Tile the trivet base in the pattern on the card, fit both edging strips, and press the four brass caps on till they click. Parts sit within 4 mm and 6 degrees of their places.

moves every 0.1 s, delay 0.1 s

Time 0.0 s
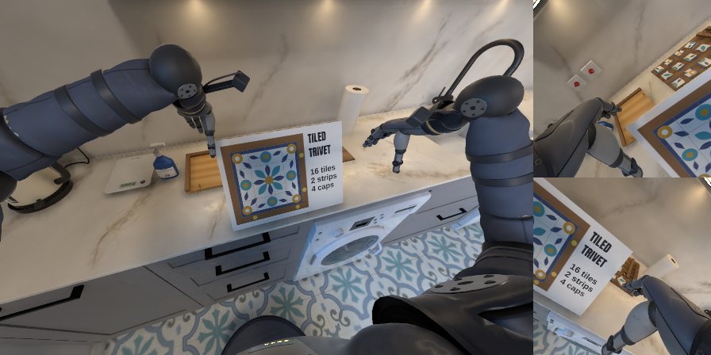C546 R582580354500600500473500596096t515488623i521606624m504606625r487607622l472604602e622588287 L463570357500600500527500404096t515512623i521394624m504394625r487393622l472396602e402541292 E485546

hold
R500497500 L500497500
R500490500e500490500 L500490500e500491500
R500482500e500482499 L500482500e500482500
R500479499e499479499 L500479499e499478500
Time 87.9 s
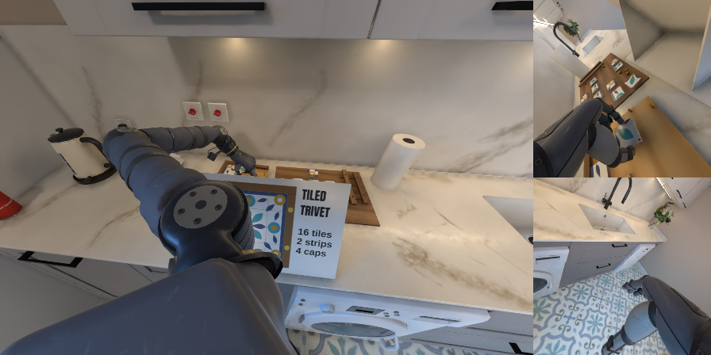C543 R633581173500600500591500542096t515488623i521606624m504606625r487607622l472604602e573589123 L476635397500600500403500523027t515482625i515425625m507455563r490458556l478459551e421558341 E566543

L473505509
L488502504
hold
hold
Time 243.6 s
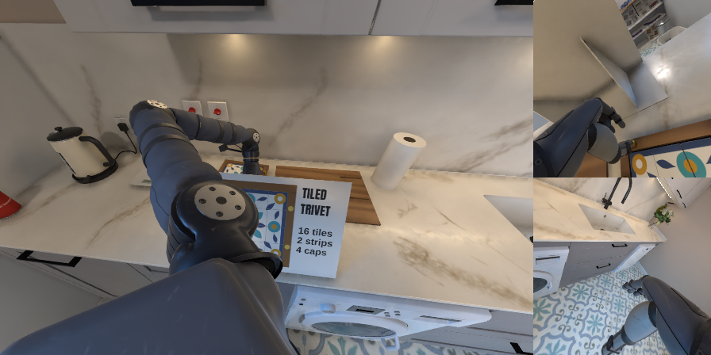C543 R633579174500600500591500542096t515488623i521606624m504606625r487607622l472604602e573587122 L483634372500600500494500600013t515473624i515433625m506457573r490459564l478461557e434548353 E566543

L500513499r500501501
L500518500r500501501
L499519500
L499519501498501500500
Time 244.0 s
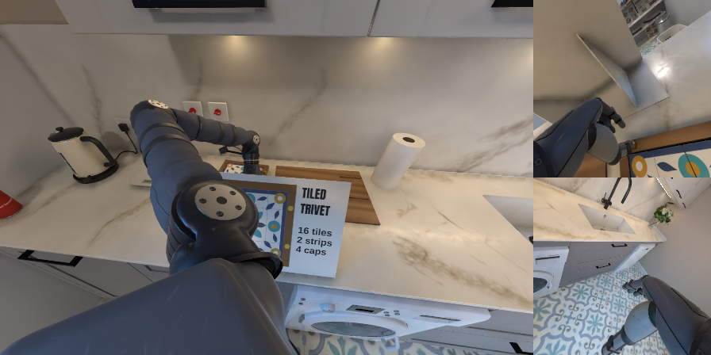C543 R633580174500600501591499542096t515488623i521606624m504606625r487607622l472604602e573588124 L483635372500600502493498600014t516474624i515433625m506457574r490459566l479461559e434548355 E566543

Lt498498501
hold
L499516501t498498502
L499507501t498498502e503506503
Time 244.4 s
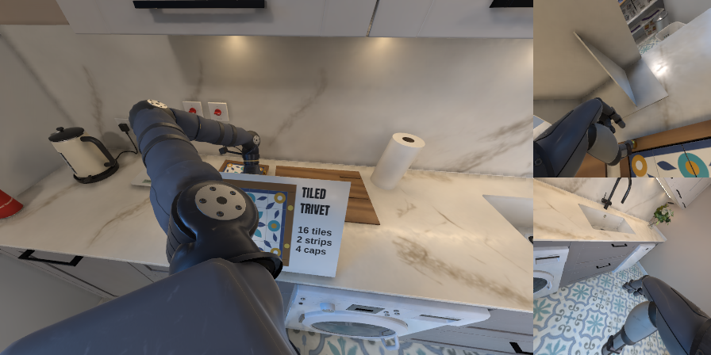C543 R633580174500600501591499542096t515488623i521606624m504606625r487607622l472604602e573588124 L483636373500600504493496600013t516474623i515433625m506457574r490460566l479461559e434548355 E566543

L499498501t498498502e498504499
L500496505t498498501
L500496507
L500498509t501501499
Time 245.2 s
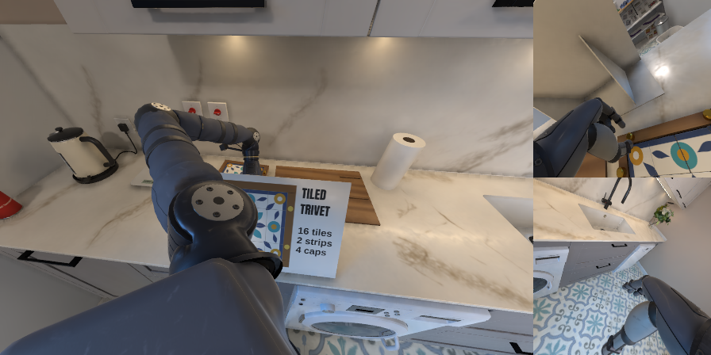C543 R633580174500600501591500542096t515488623i521606624m504606625r487607622l472604602e573588123 L483635376500600500494500600012t515473625i515433625m506457574r490460566l479461559e435550355 E566543

L500507500
hold
L500501499
hold
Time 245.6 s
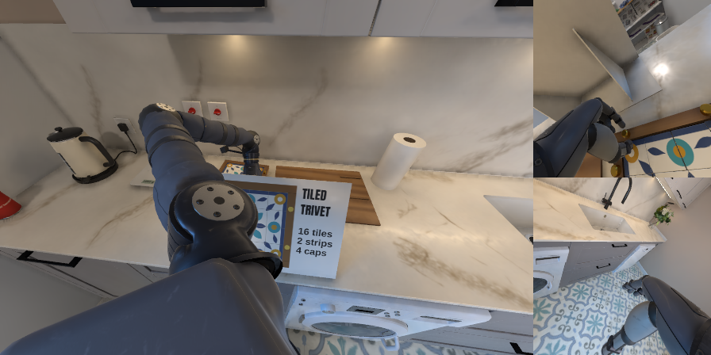C543 R633580173500600500591500542096t515488623i521606624m504606625r487607622l472604602e573588122 L483638376500600500494500600013t515473624i515433625m506457574r490460566l479461559e437550355 E566543

hold
Lt500495500i500503500
Li500504500
Lt500495500i500504500
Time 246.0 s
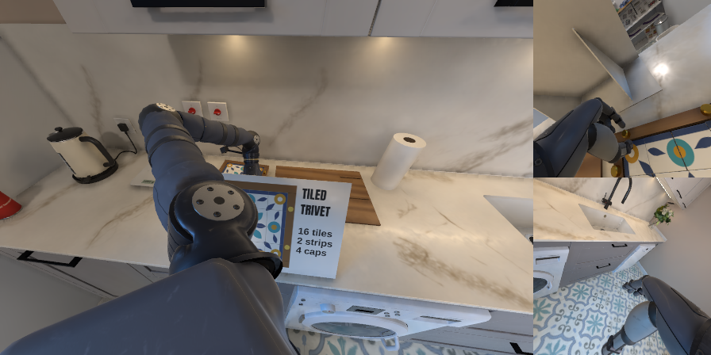C543 R633580173500600500591500542096t515488623i521606624m504606625r487607622l472604602e573588122 L483638376500600500494500600012t515472624i515434625m506457574r490460566l479461559e437550355 E566543

Lt500495500i500504500
Lt500496500i500504500
Lt500498500i500505500
Lt500501500i501505500
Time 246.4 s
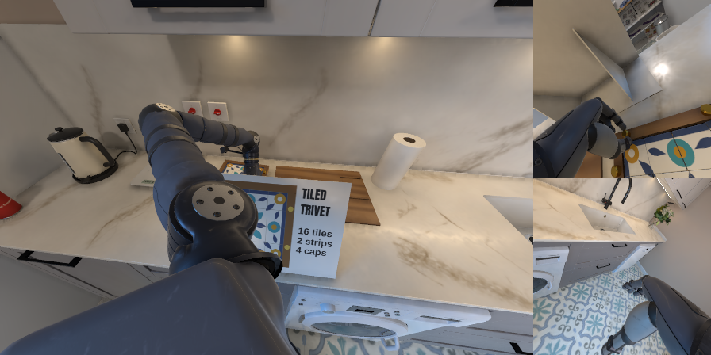C543 R633580173500600500591500542096t515488623i521606624m504606625r487607622l472604602e573588123 L483638376500600500494500600004t515467625i515439625m506457574r490460566l479461559e437550355 E566543

Lt500495499i500504499
Lt501490497i501507497m500500497r500500497l500500498
Lt501489497i501507497
Lt501489497i501508498m500500497r500500497l501500497
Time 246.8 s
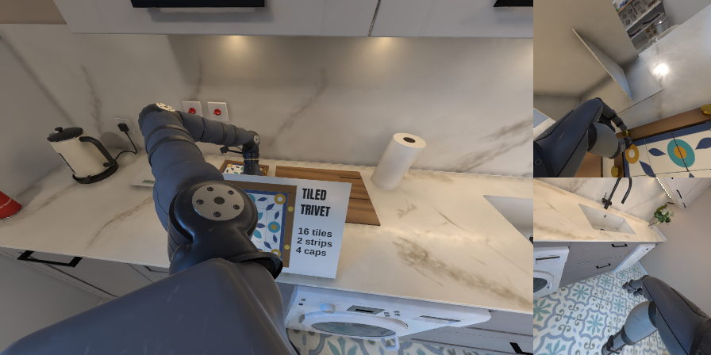C543 R633580174500600500591500542096t515488623i521606624m504606625r487607622l472604602e573588123 L483638376500600500494500600002t515466625i516440626m506457573r490460565l479461559e437550355 E566543

L500498500m500500497r500500497
L500496500i502509497m500500497r500500497l501499498
Lm500500497r500500497l500500498
hold
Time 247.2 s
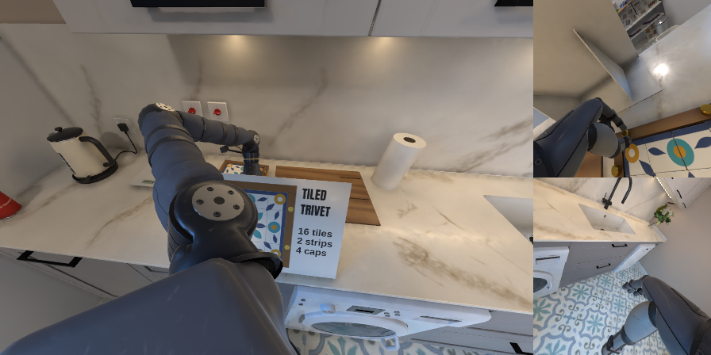C543 R633580173500600500591500542096t515488623i521606624m504606625r487607622l472604602e573588122 L483638376500600500494500600002t515465625i516440626m506457569r490460561l479460556e437550355 E566543

Lm500500497r500500497l500500498
hold
Lt500493498i500507498
L500500499t500498499i500502499m500500501r500500501l500500501
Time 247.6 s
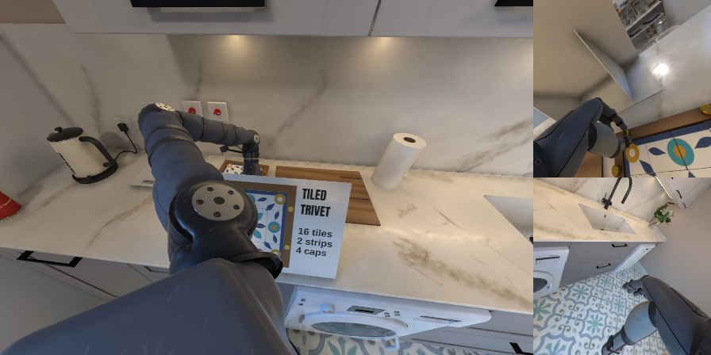C543 R633580173500600500591500542096t515488623i521606624m504606625r487607622l472604602e573588122 L483638376500600500494500600001t515465625i516440625m506457566r490460558l479460553e437550355 E566543

Lt500501500i500499500m500500502
L500499500t500502500i500498500
L500495500t500503500i500497500
L500487500t500504500i500496500
L498478500t500512500i499488500m500500502r500500502l501501502
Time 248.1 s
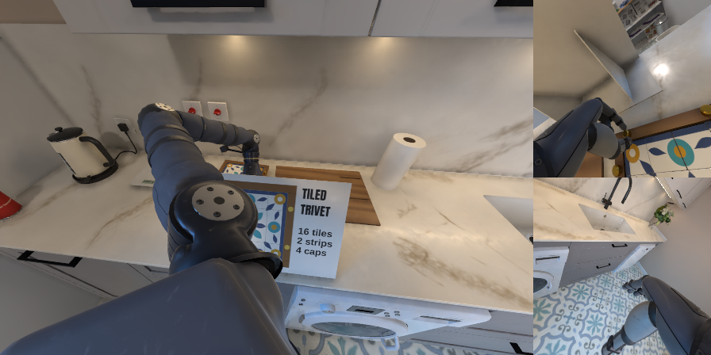C543 R633580173500600500591500542096t515488623i521606624m504606625r487607622l472604602e573588122 L483637376500600500494500600005t515467625i516438626m507457568r490460559l478460554e436550355 E566543

L490469501t500517500i499484500m500501503l501502503
L481464502m500501504
L471467503i500494500m500500504r500500502l500500502
L464473505m500499503
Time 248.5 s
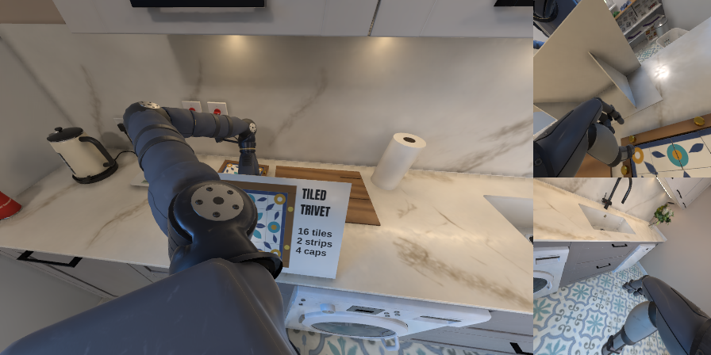C543 R633580173500600500591500542096t515488623i521606624m504606625r487607622l472604602e573588122 L479625376500600500494500600028t515483625i515422625m507457571r491460561l479462556e430547350 E566543

L460476506m500499502r500500502l500500501
L461477506r500500502l500500502e483495482
L466480505
L473484503r499500502
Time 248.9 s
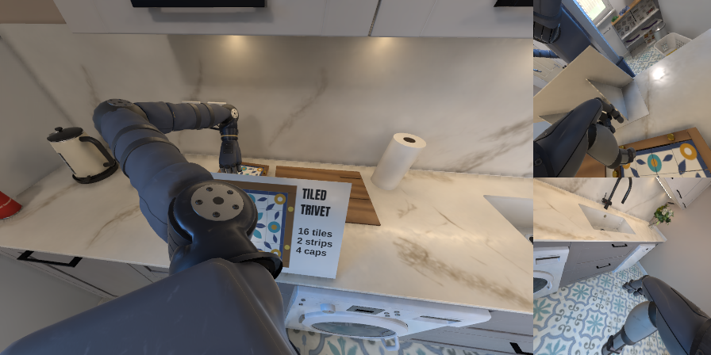C543 R633580173500600500591500542096t515488623i521606624m504606625r487607622l472604602e573588122 L465615378500600500494500600032t515486625i515421626m507457574r491460563l479462558e423544343 E566543

L485491501
hold
L500500501
hold
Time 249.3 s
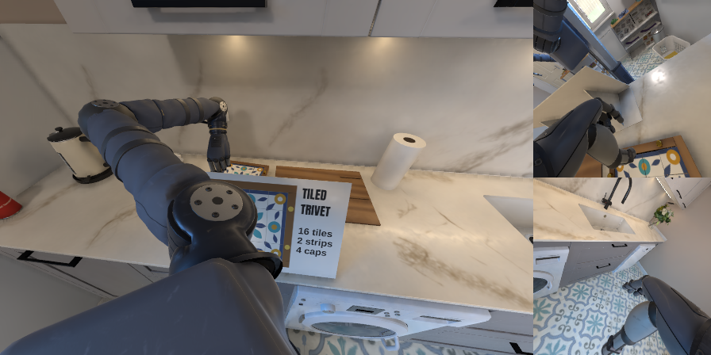C543 R633580174500600500591500542096t515488623i521606624m504606625r487607622l472604602e573588123 L456609379500600500494500600032t515486625i515421626m507456574r490460565l479461559e420543340 E566543

hold
hold
hold
hold
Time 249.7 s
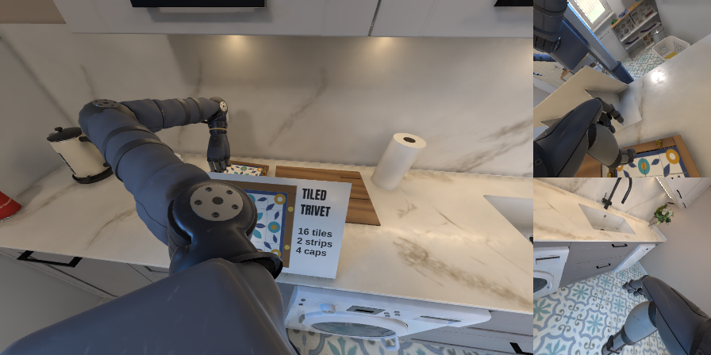C543 R633580173500600500591500542096t515488623i521606624m504606625r487607622l472604602e573588122 L455609379500600500494500600032t515486625i515421626m507456574r490460566l479461559e420543340 E566543

hold
hold
hold
hold
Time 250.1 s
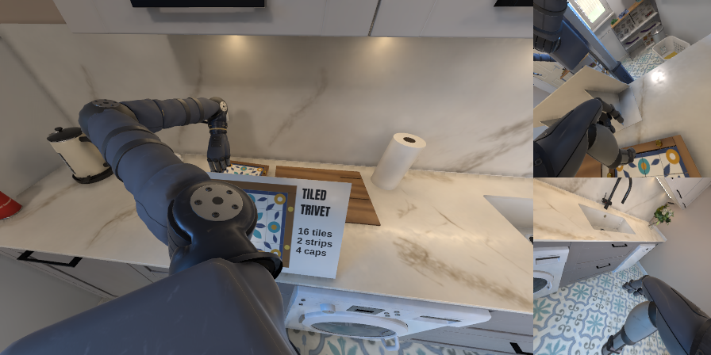C543 R633580173500600500591500542096t515488623i521606624m504606625r487607622l472604602e573588122 L455609379500600500494500600032t515486625i515421626m507456574r490460566l479461559e420543340 E566543

hold
hold
hold
hold
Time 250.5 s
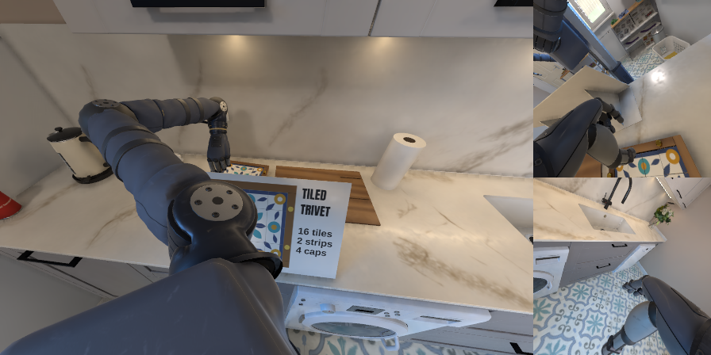C543 R633580173500600500591500542096t515488623i521606624m504606625r487607622l472604602e573588122 L455609379500600500494500600032t515486625i515421626m507456574r490460566l479461559e420543340 E566543

done
